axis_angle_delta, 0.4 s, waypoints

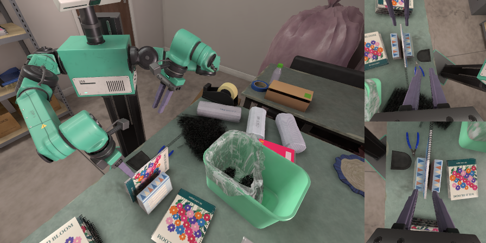R 497 119 197, -13 21 -97, 73 68 5, 34. L 327 232 309, 5 -40 -91, -74 -63 24, 18. Camera 832 251 708, -73 10 -68, 12 99 1

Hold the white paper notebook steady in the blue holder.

right position: 0.0 0.0 0.0
left position: 2.0 3.7 -9.1; rotation: 0.90 -0.43 0.08 25.5
